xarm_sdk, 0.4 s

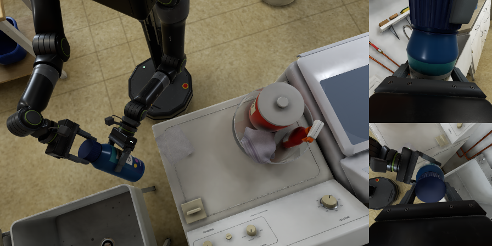R 623 181 276, 1 57 -82, 92 31 23, 71. L 631 243 187, 98 0 -21, -12 -82 -56, 93. Camera 565 524 1049, -21 -12 -97, -44 90 -2
right.set_servo_cartesian([623.4, 181.0, 275.7, 164.7, -31.3, 116.5])
right.set_gripper_position(547)
left.set_servo_cartesian([630.6, 242.5, 187.3, -110.7, -53.0, -73.0])
left.set_gripper_position(715)

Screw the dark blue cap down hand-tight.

right.set_servo_cartesian([622.7, 181.1, 276.2, 188.7, -33.5, 74.0])
right.set_gripper_position(471)
left.set_servo_cartesian([631.3, 242.9, 187.4, -110.7, -53.0, -72.8])
left.set_gripper_position(638)
